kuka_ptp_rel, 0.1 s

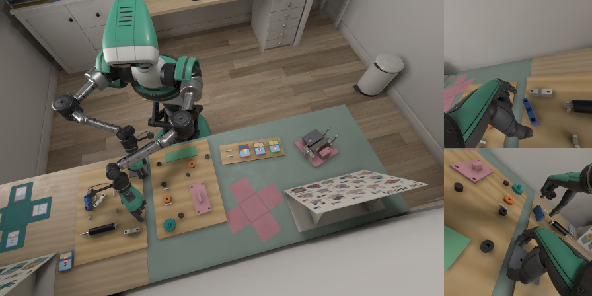R joints 104 25 -92 106 57 -72 67, 522 52 23, 0 -1 -100, 94 34 0, 53, tips 15 12 124, 24 80 126, 6 81 125, -10 41 59, -21 40 54. L joints 108 12 -89 55 54 -87 101, 734 103 86, 19 -14 -97, -59 -80 0, 57, tips 15 2 124, 15 -96 125, 6 -43 74, -10 -40 66, -21 -39 60. Torso joints 171. Base. Camera 808 539 1021, -42 -11 -90, -18 98 -4

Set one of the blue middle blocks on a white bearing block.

R: PTP_REL {A1 0.87, A2 0.15, A3 1.21, A4 0.19, A5 1.38, A6 -1.13, A7 -0.66}
R: GRIP(38.7)
L: GRIP(56.7)
